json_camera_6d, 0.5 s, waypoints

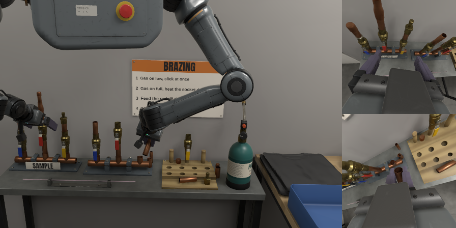R -88 113 1341, -7 51 86, 95 28 -9, 20. L -509 46 1292, 13 34 93, 98 8 -17, 94. Base. Camera 1472, 3 -95 -32
{"right": {"position": [-0.088, 0.113, 1.341], "rotation": [0.290, -0.810, 0.510, 0.954, 0.284, -0.092], "gripper": 0.020}, "left": {"position": [-0.509, 0.046, 1.292], "rotation": [0.134, -0.935, 0.328, 0.983, 0.083, -0.165], "gripper": 0.094}, "base": [0.000, 0.000, 0.000]}

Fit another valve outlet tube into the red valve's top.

{"right": {"position": [-0.177, -0.003, 1.355], "rotation": [0.042, -0.997, 0.060, 0.968, 0.056, 0.244], "gripper": 0.000}, "left": {"position": [-0.508, 0.045, 1.293], "rotation": [0.134, -0.935, 0.328, 0.983, 0.083, -0.166], "gripper": 0.094}, "base": [0.000, 0.000, 0.000]}
